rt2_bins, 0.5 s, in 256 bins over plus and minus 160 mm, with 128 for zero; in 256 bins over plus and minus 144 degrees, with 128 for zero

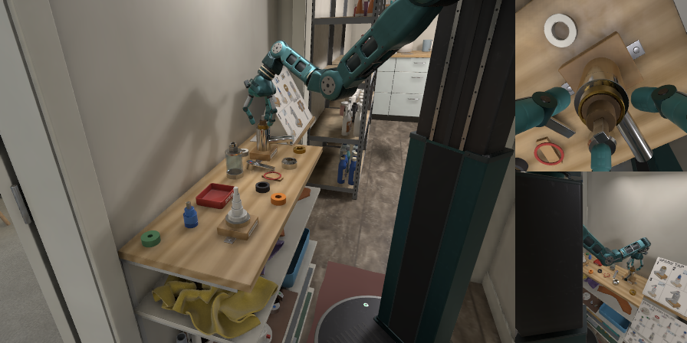R 234 -510 1042, 0 0 -100, -95 31 0, 58, tips 0 -37 152, 32 18 152, -32 19 153. Base. Camera 756 523 1381, -39 -82 -43, -90 44 -3

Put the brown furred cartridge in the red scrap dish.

0 128 128 128 128 128 128 173 128 132 128 124 126 128 133 125 128 128 128 128
